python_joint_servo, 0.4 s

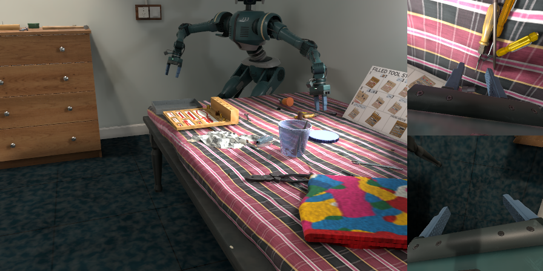R joints 68 69 -89 113 -122 62 -128, 453 -316 88, 33 0 -94, 0 -100 0, 110. L joints -1 69 4 49 64 -66 -55, 295 775 43, 8 25 -97, -28 -92 -26, 44. Torso joints 202. Base. Camera 2008 1760 575, -63 -70 -34, -75 67 0
right.servo_j([1.182, 1.201, -1.559, 1.975, -2.122, 1.087, -2.229])
right.gripper.move(0.110)
left.servo_j([-0.022, 1.211, 0.069, 0.853, 1.117, -1.152, -0.954])
left.gripper.move(0.044)
torso.move(0.202)
base.move(0.000, 0.000, 0.000)

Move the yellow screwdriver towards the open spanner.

left.servo_j([0.017, 1.178, 0.041, 0.811, 1.093, -1.118, -0.973])
left.gripper.move(0.034)
